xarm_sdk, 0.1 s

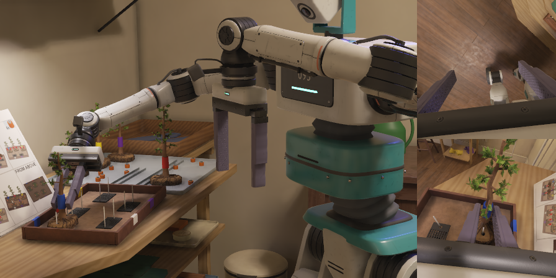R 629 -320 78, 48 66 -58, 81 -59 0, 25. L 409 166 231, 0 0 -100, 0 -100 0, 128. Base. Camera 1029 1283 559, -44 -88 -20, -89 45 -2
right.set_servo_cartesian([628.8, -319.7, 77.9, -179.8, -54.8, 53.8])
right.set_gripper_position(165)
left.set_servo_cartesian([408.5, 165.6, 231.1, 180.0, 0.0, 0.1])
left.set_gripper_position(850)
base.move(0.0, 0.0, 0.0)

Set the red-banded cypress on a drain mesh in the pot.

right.set_servo_cartesian([609.2, -347.3, 98.9, -179.8, -54.8, 53.9])
right.set_gripper_position(218)
left.set_servo_cartesian([408.1, 165.5, 231.4, 180.0, -0.1, 0.1])
base.move(-0.1, 0.0, 0.0)
